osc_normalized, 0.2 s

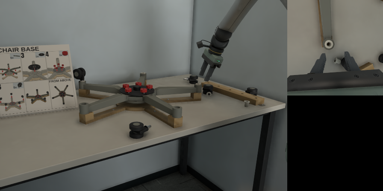R 573 -273 116, 33 1 -94, 73 -64 25, 49. Camera 75 974 427, 54 -79 -30, -82 -57 1

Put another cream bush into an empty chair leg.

[-0.045, -0.079, -0.016, -0.192, 0.073, 0.493, 0.11]
